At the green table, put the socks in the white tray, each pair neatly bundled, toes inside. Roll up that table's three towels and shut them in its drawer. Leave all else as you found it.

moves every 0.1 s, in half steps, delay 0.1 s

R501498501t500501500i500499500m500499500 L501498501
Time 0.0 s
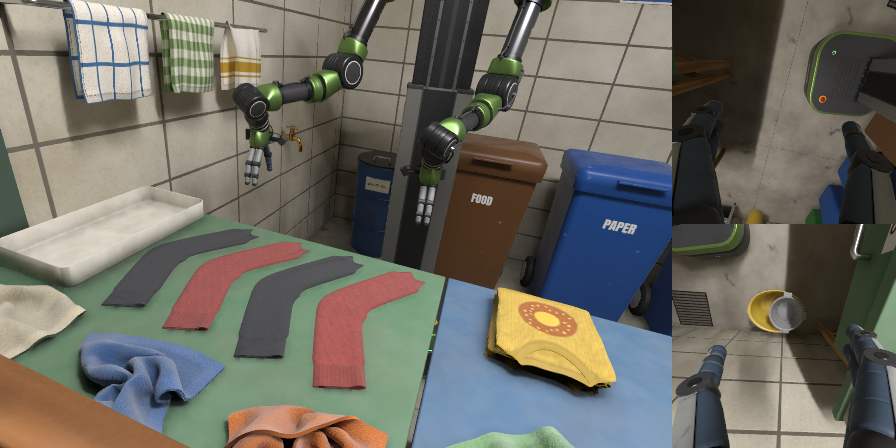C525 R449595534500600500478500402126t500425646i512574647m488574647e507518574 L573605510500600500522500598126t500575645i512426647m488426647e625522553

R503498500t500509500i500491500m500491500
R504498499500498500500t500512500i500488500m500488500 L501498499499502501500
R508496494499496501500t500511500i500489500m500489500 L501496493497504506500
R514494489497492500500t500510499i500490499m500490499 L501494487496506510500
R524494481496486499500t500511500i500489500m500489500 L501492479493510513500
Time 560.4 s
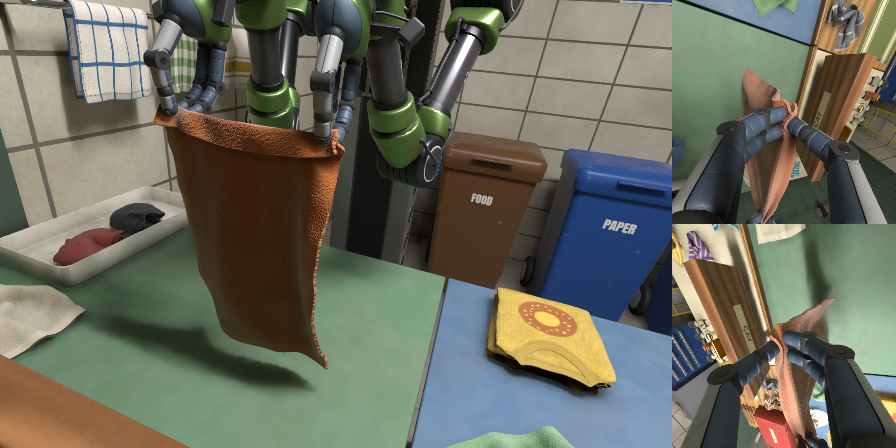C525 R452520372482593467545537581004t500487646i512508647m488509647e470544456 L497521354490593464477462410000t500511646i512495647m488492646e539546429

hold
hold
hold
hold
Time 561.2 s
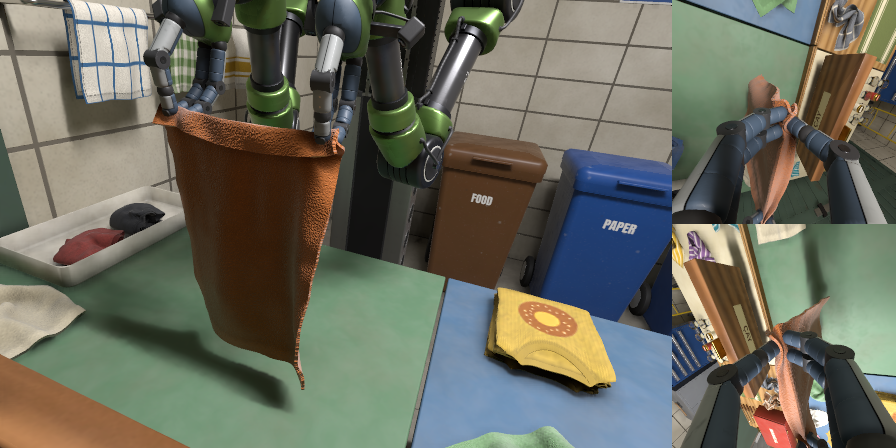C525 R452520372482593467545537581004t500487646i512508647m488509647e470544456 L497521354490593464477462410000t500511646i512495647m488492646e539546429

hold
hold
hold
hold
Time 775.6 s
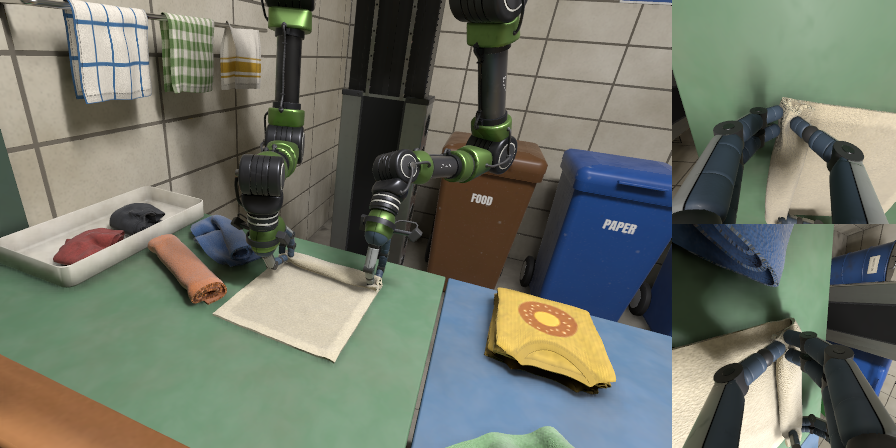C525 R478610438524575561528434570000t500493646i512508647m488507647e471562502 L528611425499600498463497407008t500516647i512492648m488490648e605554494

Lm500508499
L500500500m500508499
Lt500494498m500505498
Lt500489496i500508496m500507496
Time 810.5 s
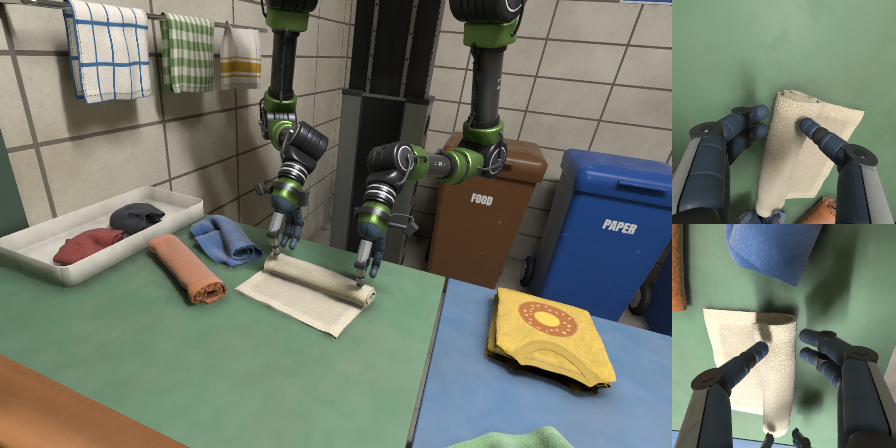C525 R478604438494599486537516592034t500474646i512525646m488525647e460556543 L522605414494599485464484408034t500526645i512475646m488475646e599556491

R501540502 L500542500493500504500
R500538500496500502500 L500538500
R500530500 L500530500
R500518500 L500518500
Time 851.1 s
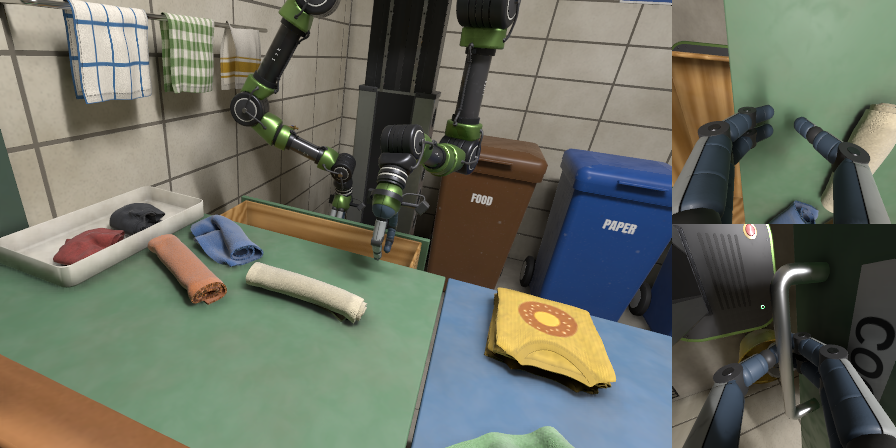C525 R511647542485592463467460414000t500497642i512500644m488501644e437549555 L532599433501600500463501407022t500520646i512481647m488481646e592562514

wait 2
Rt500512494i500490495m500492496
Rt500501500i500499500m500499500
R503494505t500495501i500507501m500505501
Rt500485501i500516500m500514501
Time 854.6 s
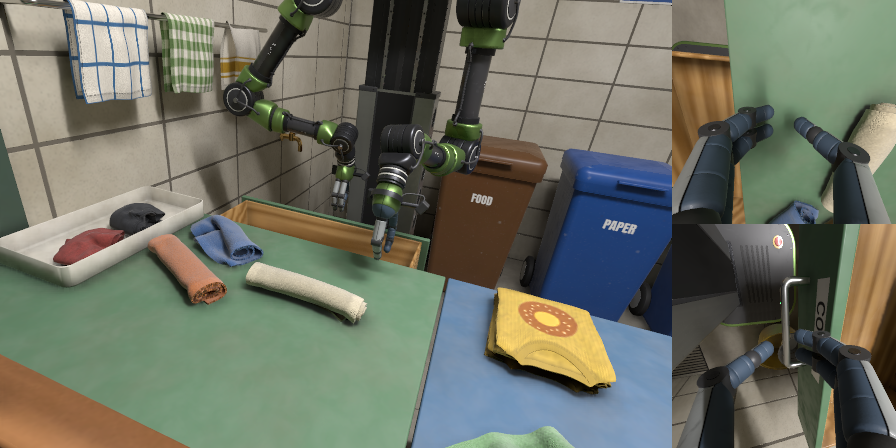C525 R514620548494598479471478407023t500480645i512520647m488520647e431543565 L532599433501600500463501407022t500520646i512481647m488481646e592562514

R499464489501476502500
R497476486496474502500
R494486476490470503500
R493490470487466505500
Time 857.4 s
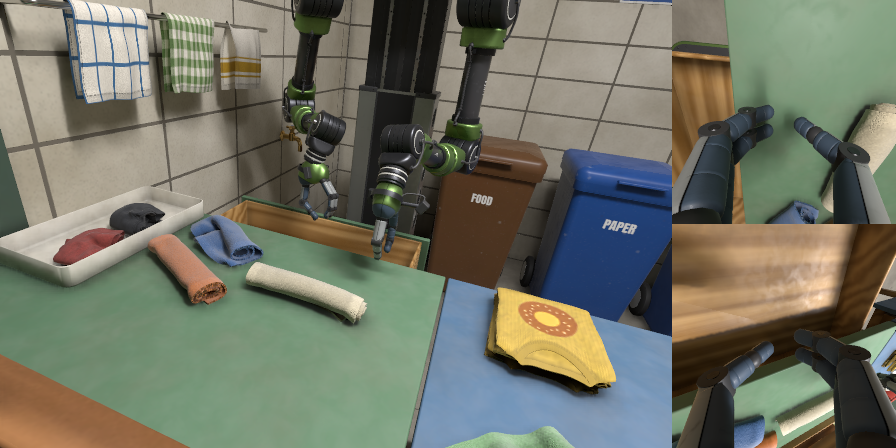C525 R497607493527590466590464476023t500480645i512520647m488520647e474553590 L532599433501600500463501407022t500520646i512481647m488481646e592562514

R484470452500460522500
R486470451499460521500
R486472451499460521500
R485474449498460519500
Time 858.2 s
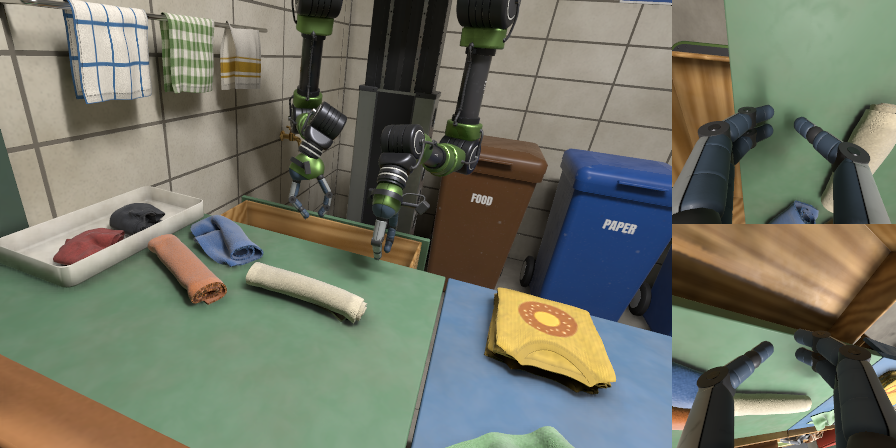C525 R492599476521595476597484520023t500480645i512520647m488520647e480559576 L532599433501600500463501407022t500520646i512481647m488481646e592562514

R481490442502462513500
R481490442502462513500
R481490442504462512500 L500498500
R483490441505462513500 L498498496
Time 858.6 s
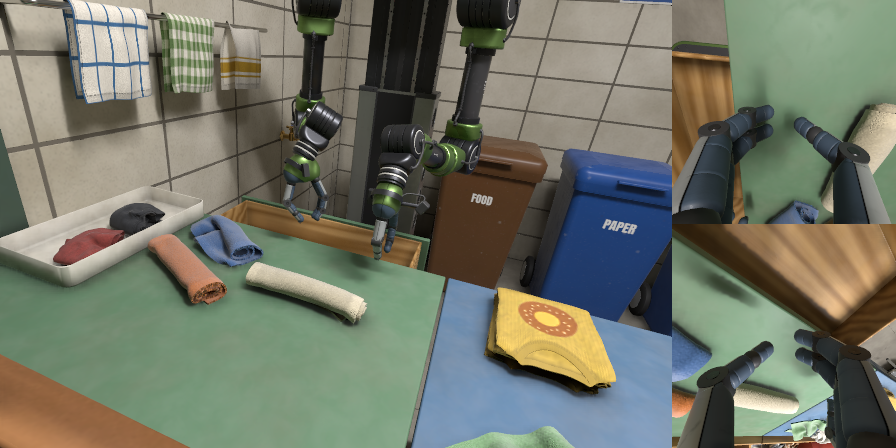C525 R489598467519597482591490540023t500480645i512520647m488520647e483561567 L532599433501600500463501407022t500520646i512481647m488481646e592562514

R482492439505462513500 L493496490
R481492438505462513500 L487494484
R480492439505462513500 L483494475
R480492439505464513500 L478492466
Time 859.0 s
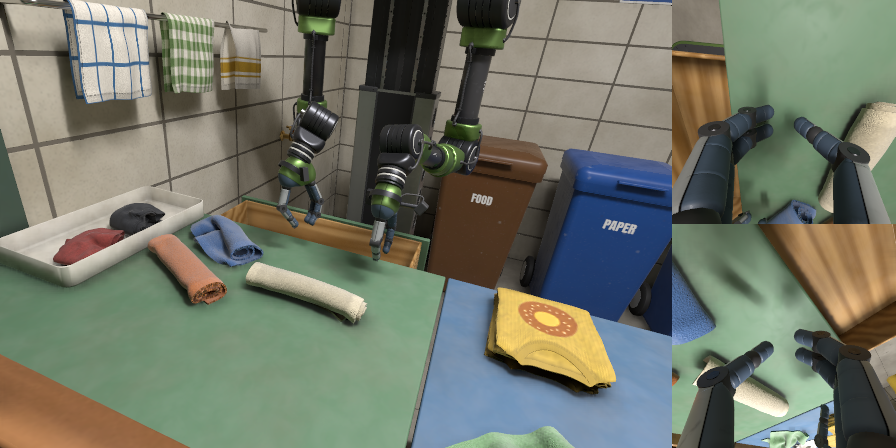C525 R486597457515598489581494558023t500480645i512520647m488520647e485562557 L530598431501600501463501407022t500520646i512481647m488481646e590562512

R482494439505466513500 L475494461
R482494439503466514500 L473494460498500501500
R483496441502468513500 L473494460
R481496442502468513500 L472494458
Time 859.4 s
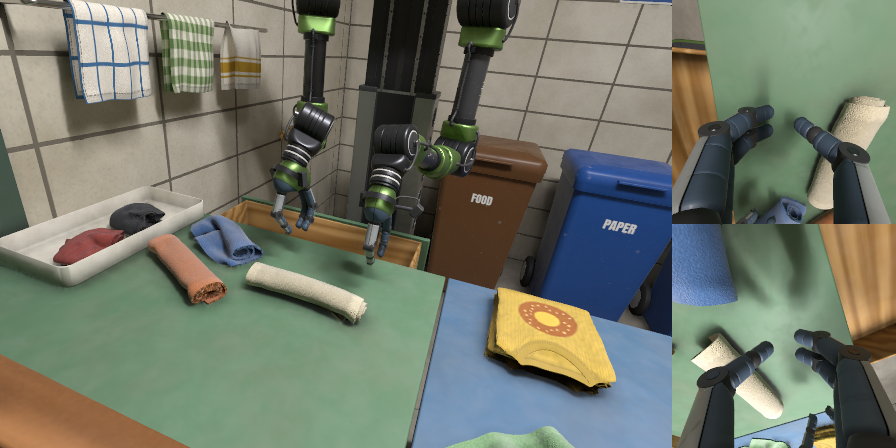C525 R482596447509599494569498573023t500480645i512520647m488520647e486562547 L526598424500600500463500407022t500520646i512481647m488481646e585562506

R481498442503470510500 L474496457
R481498442502472508500 L474498457498500501500
R481502442500474509500 L474500457
R482506444499474507500 L475502459
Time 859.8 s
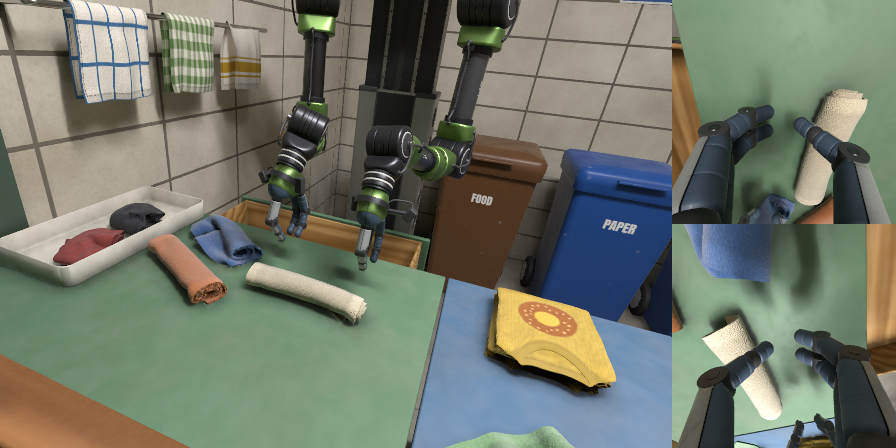C525 R479596437504600497556500583023t500480645i512520647m488520647e486562538 L521598417500600500463500407022t500520646i512481647m488481646e580561499

R482512444499474507500 L475504459498500501500
R482514444501476506500 L475506459
R485516449501480506500 L475508459496500502500
R486514455500482504500 L475510461
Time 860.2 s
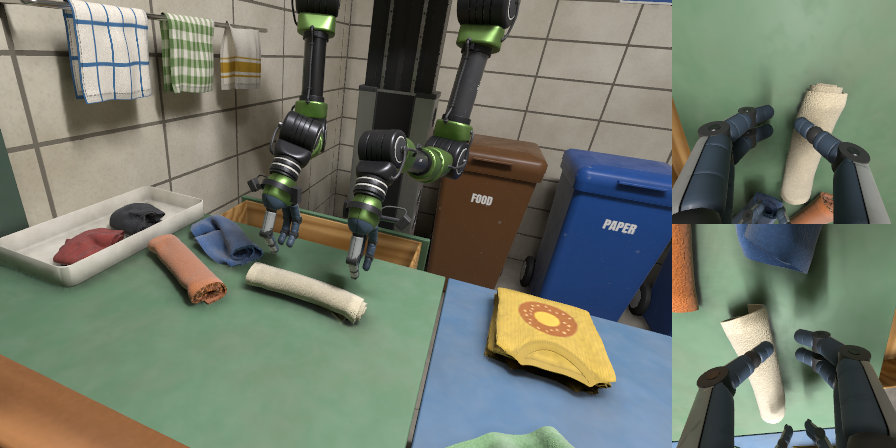C525 R476599428501600498544502590023t500480645i512520647m488520647e485560530 L517599410500600499463499407022t500520646i512481647m488481646e576560494

R490510463500486504500 L479510464
R491508473499490503500 L483508471
R495504482499492503500 L488504481498500501500
R498504492 L492502488
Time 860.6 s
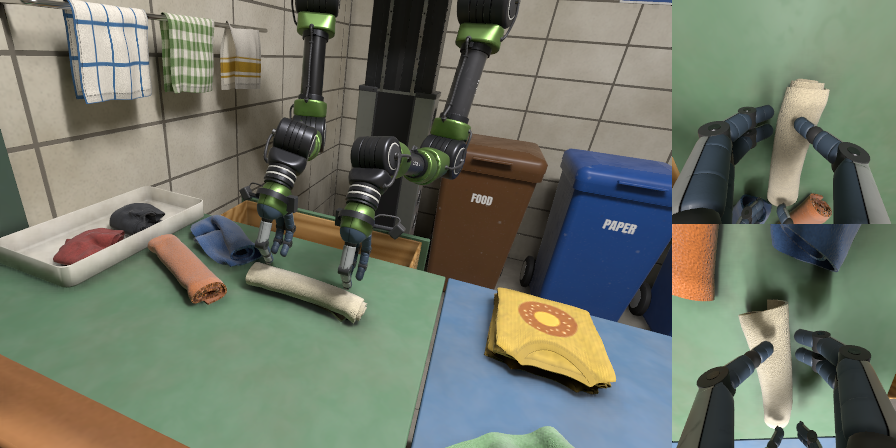C525 R474600423499600498538502593023t500480645i512520647m488520647e485559526 L514600404499600498463498407022t500520646i512481647m488481646e573559490

hold
hold
R500498500
hold
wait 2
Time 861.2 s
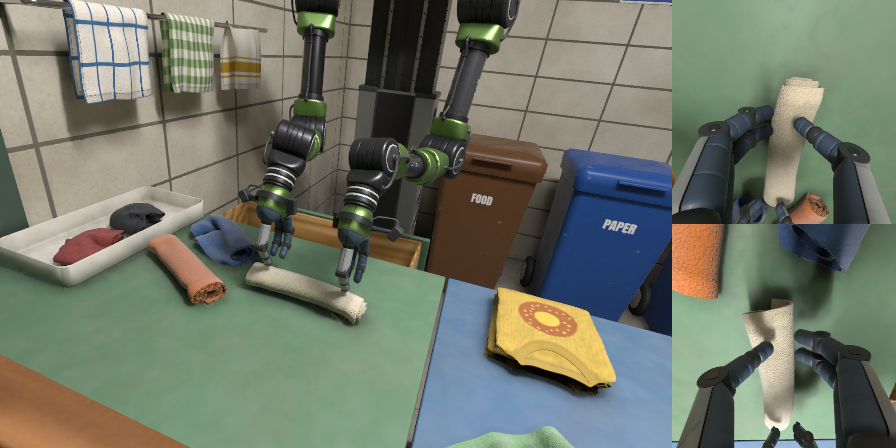C525 R474601422499600498537502593023t500480645i512520647m488520647e485559525 L513601404499600498463498407022t500520646i512481647m488481646e572559489

R503504505490500503500t500496500i500504500m500504500 L503504505490500503500t500504500i500497500m500496500
R503510510483500506500t500492500i500508500m500508500 L504510507483500506500t500508500i500492500m500492500
R504520512478500509500i500507500m500507500 L505520509478500509500
R504528512478500509500 L504528507478500509500
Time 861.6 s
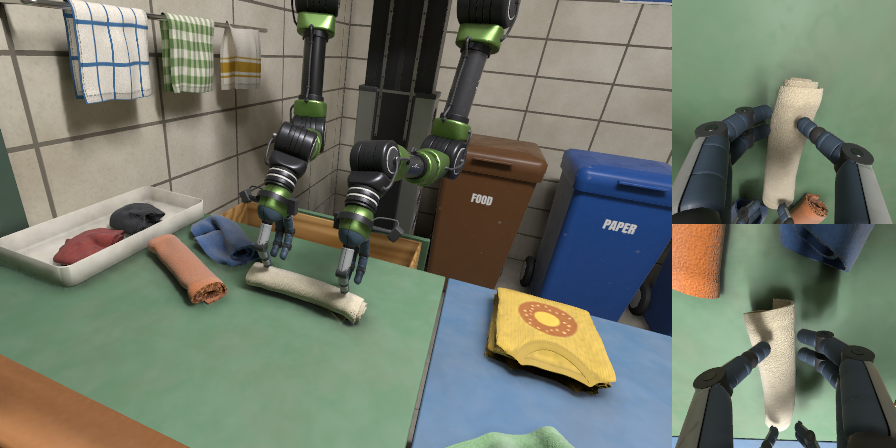C525 R475602422496600491537510593035t500474645i512525647m488525647e485560530 L513602404497600491463490407034t500526646i512475647m488475646e575560493

R504536507481500507500 L503536505481500507500
R502542504487500505500 L499542503487500505500
R501540502 L499540503
R500534500 L500534500495500503500
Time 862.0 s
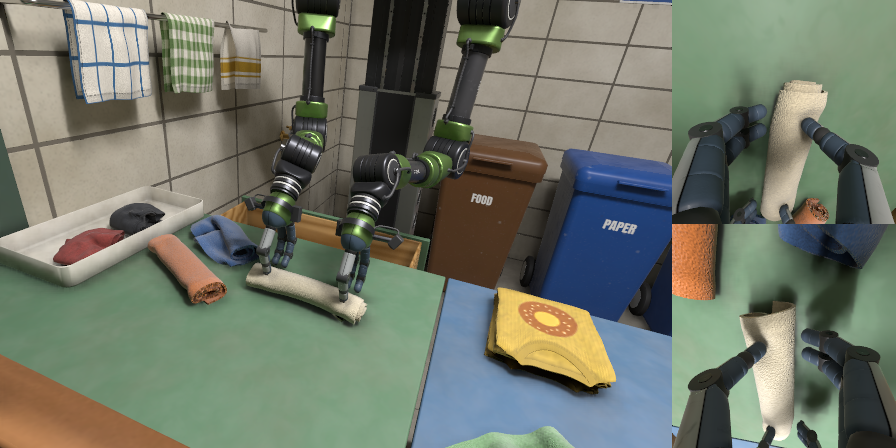C525 R475608423493598483536519591038t500472645i512527647m488527647e486561535 L514608404493598483464481409038t500528646i512473647m488473646e578561497

R501522502498500501500 L501522502
Lt500501500
hold
hold
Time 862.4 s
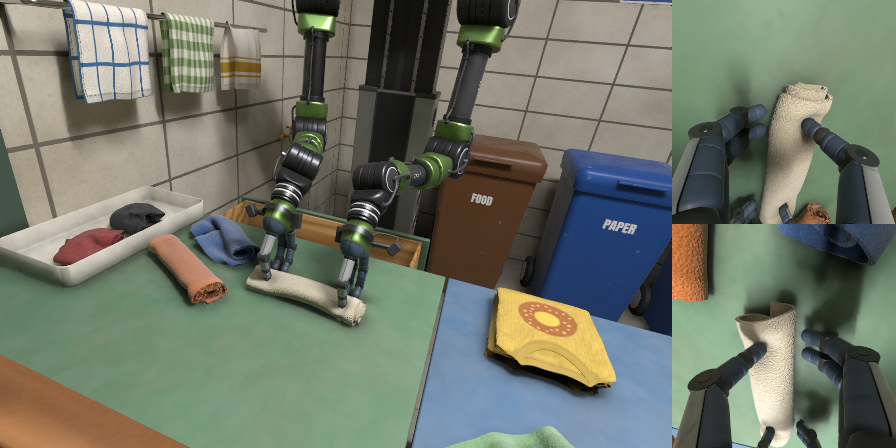C525 R475610423493598481536520591038t500472645i512527647m488527647e486561536 L513610404492598481464479409038t500528645i512473647m488473646e579561498

hold
R497502499t500504501i500495500m500495500 L502504499t500495500i500506500m500505500
R496500497 L501502497
Rt500504500i500495500m500495500 L500500496i500506500
R499502498500500500500t500505500i500495500m500494500 Lt500495500i500506500m500505500
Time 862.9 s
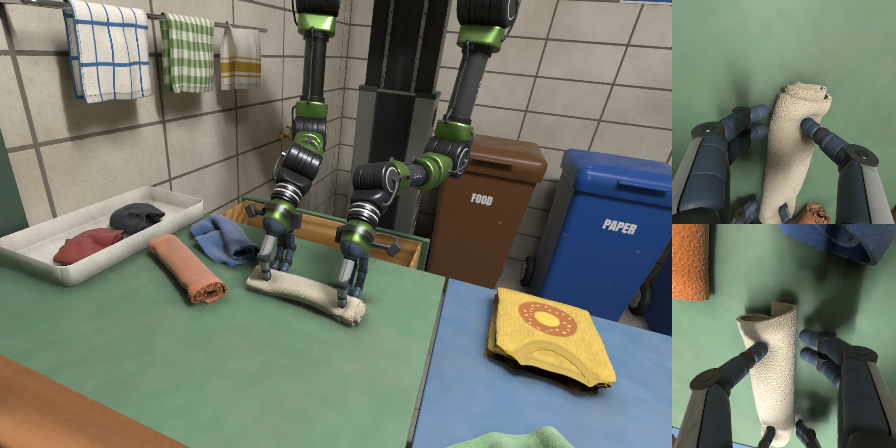C525 R475610422493598481536520591031t500475646i512523647m488523647e486561535 L513610403492598480464479409032t500526645i512477647m488477647e578561497

R499500498t500505500i500495500m500495500 L499500498t500495500i500506500m500505500
Rt500505500i500495500m500494500 L499500498i500506500m500505500
R498500501t500501500i500494500m500494500 Lt500501500i500506500m500505500
R498500501i500494500m500494500 L502500499t500501500i500507499m500505500
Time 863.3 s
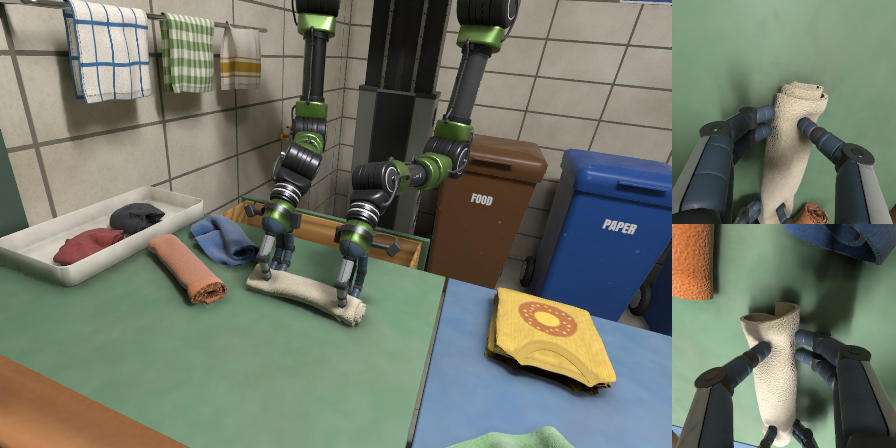C525 R474610422492598480536521591024t500477646i512519647m488518647e485561535 L513610403492598481464479409025t500523646i512482647m488481647e578561497

R497500499504500498500i500494499m500493499 L502500499504500498500i500507499m500506500
R499498498i500493499m500493499 L501498497i500507499m500506500
R499498498506500499500i500493499m500493499 L498498496504500498500i500506500m500506500
R499498498506500499500i500493499m500493499 L499498498505500497500i500506499m500507499
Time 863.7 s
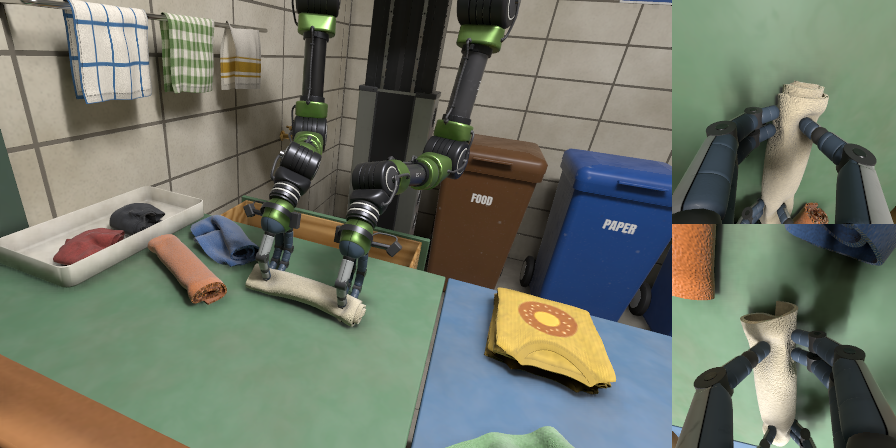C525 R474609421493598481536520591021t500476646i512515647m488513647e485561534 L513609403493598482464480409022t500526646i512487647m488485647e577561496

Ri500493499m500493499 Li500507499m500507499
R497500499505502497500t500502499i500493499m500493499 L502500499505500497500t500499500i500508499m500507499
R498500501i500493499m500493499 Lm500507499
Rt500502499i500492499m500493499 Li500508499m500507499
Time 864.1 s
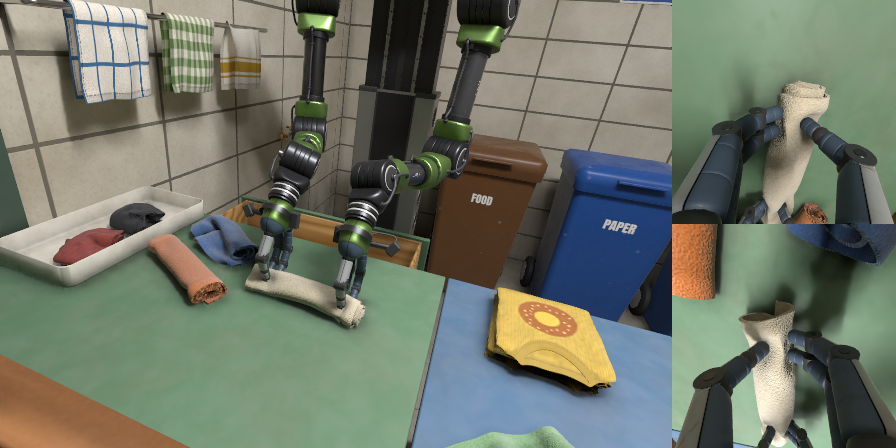C525 R474609421494598484536517592019t500474646i512512648m488510648e485561532 L513609402494598484463483409020t500527646i512491648m488490648e576560495

Rt500501500i500492499m500492499 Lt500498499i500508498m500507499
Ri500492499m500492499 Lm500507499
Rt500501499i500491498 Lt500498499m500508499
Rt500505498i500494497m500494497 Lt500493498i500506497m500505497
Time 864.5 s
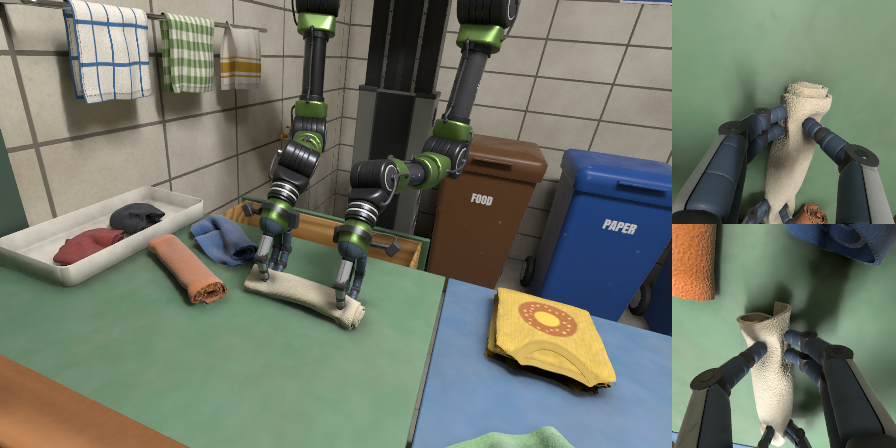C525 R474609421494599485537517592018t500472646i512508649m488506649e485561532 L513609402494599484463483408018t500529646i512495648m488494648e576560495

Rt500510497i500492496m500492496 Lt500488497i500508496m500507496
Rt500515497i500490495m500490495 Lt500485496i500511495m500508495
Rt500515496i500490495m500490495
Rt500513497
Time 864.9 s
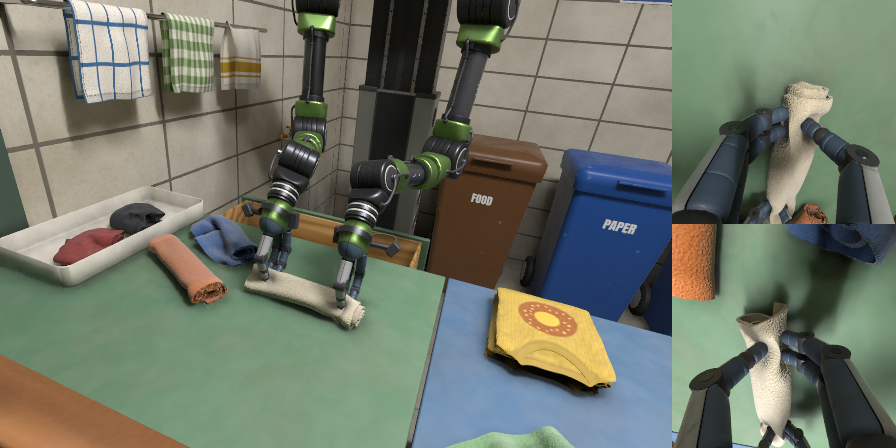C525 R474609421494599485537517592011t500475645i512504646m488503647e485561532 L513609402494599484463483408013t500527645i512497647m488496646e576560495

L501500502i500509496
R499498503 L501498502
R500494504 L502494504
R501486506 L503484505
R503476510 L505474509
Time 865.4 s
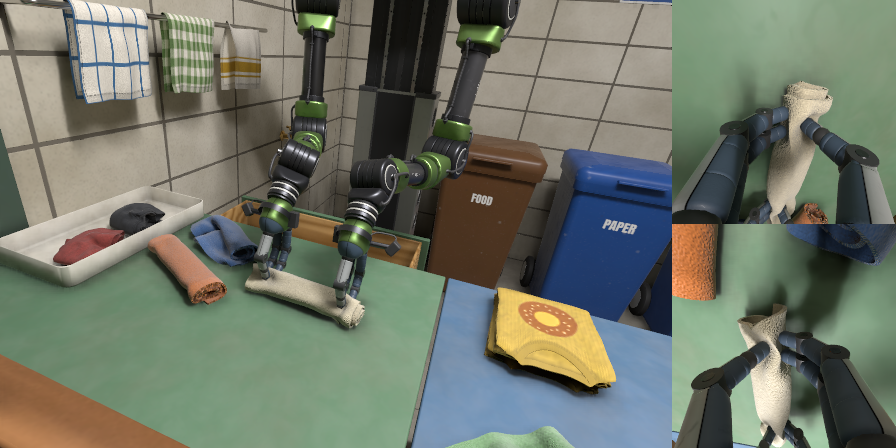C525 R474608421494599485537516592010t500476645i512503646m488503647e485561532 L513608402494599485463483408013t500526645i512497647m488496646e576560495

R505464513 L507462514
R506456520 L511454521
R509454531 L516456535
R515458542 L520460548
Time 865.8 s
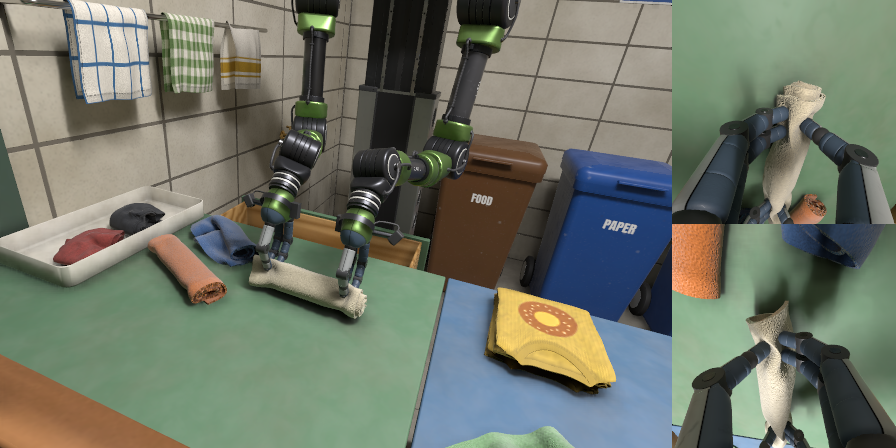C525 R475602424494599485537516592009t500476645i512503646m488503647e485561534 L514602405494599485463484408012t500526645i512497647m488496646e578561497

R521464559 L524466564
R525470575 L529470579
R530476588 L535474590
R533480595 L537480598
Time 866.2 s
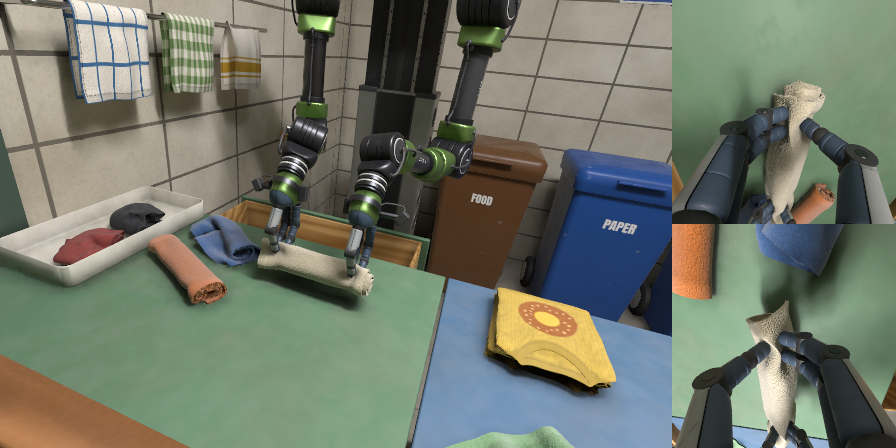C525 R479597434494599485537516592009t500476645i512503646m488503647e486562544 L518597416494599485463483408012t500526645i512497647m488496646e584562505

R534486597 L538486600
R533492595 L538492600
R533498595 L537496598
R531500596 L537500598
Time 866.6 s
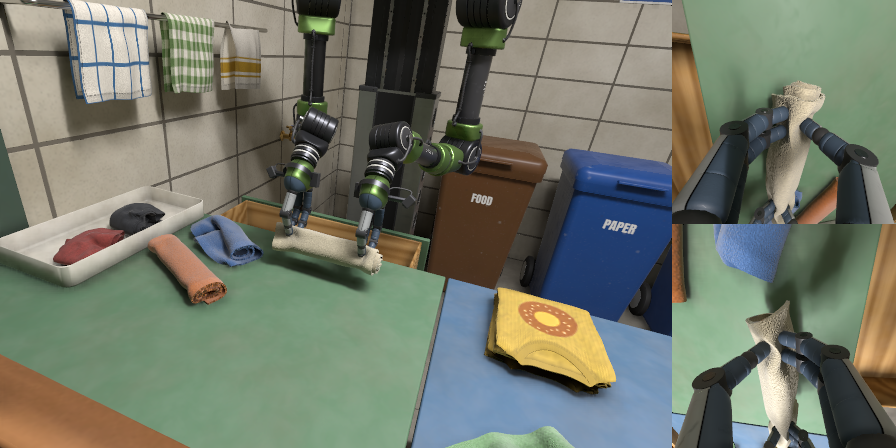C525 R484596449494599485537517592009t500476645i512503646m488503647e485562558 L524595432494599484463483408012t500526645i512497647m488496646e594562516

R531502596 L537502598
R532502598 L535504599
R532504598 L535504599
R531506594 L533504595
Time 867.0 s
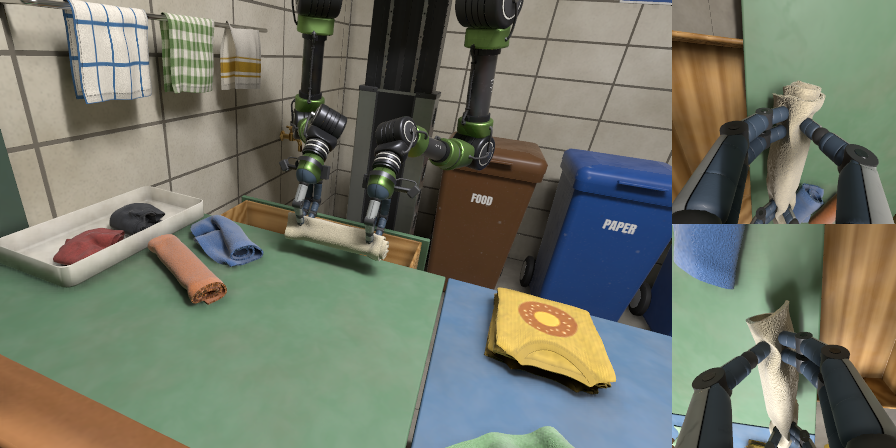C525 R490596465494599485537517592009t500476645i512503646m488503647e481560572 L529596448494599484463483408012t500526645i512497647m488496646e607559524

R529506591 L533506591
R528512585 L530512586
R526526581 L528526580
R524544578 L526542577
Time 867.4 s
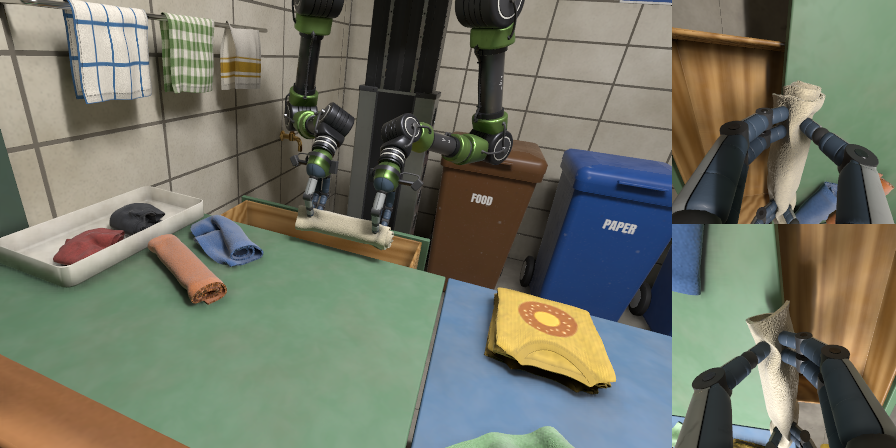C525 R494597479494599485537517592009t500476645i512503646m488503647e473556583 L534598462494599484463483408012t500526645i512497647m488496646e620555526

R522564574 L523564571
R519580564 L521580563502500499500
R513588547 L515588546
R509592531 L511590530
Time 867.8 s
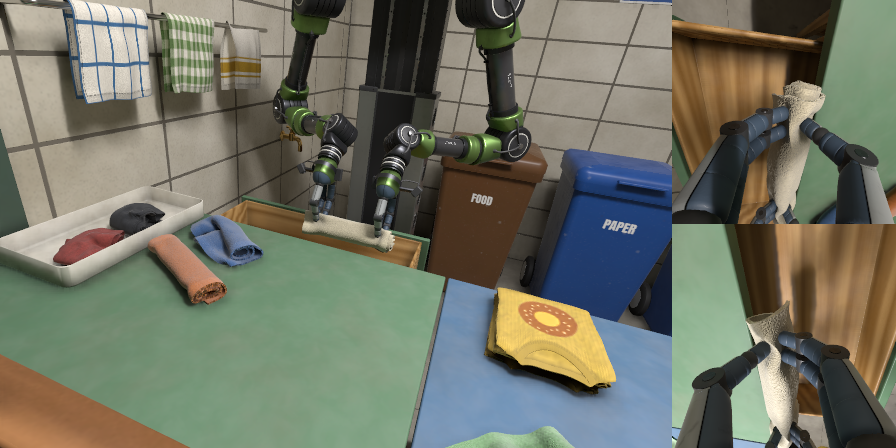C525 R498608489494599485537517592009t500476645i512503646m488503647e463552588 L537608472494599485463484408012t500526645i512497647m488496646e629552522

R505590518 L506590517
R503586510 L505586509
R501578506 L503578505
R502568504 L502568504
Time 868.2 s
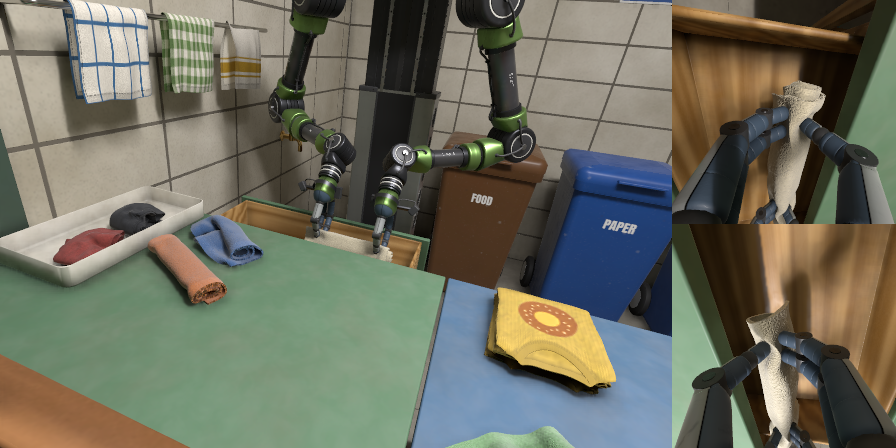C525 R498622491494599485537516592009t500476645i512503646m488503647e462552586 L538622475495599485463484408012t500526645i512497647m488496646e629552520

R499556503 L504556503
R501542502 L503542501
R498528501 L503528501
R500518500 L500518500
